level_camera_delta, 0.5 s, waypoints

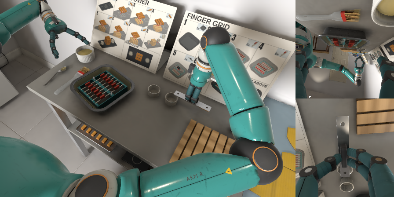R 188 493 411, 0 100 1, -54 1 -84, 7, tips 0 -13 145, 12 11 146, -12 10 147. L -318 471 655, 62 49 -62, 68 6 73, 126, tips 0 75 146, 12 -73 146, -12 -73 146. Camera 594, 3 78 63, 100 -4 0

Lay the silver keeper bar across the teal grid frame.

R299498553499513501493t500515493i500489495m500487495 L500500500t500500500i500500500m500500500
